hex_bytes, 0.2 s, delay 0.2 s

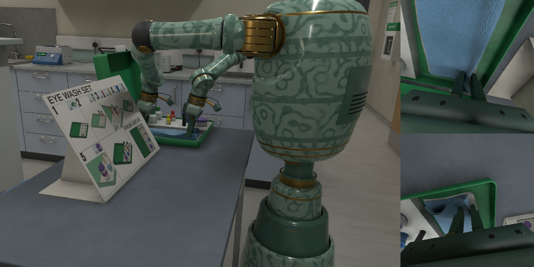R -29 386 1247, -19 98 4, -19 1 -98, 16. L -216 385 1277, -20 98 3, -18 -1 -98, 16. Base. Camera 1249, 1 30 96, 100 -3 0

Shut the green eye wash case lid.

7F38207BF800800800B607ED8197C380080A802B5B800800800
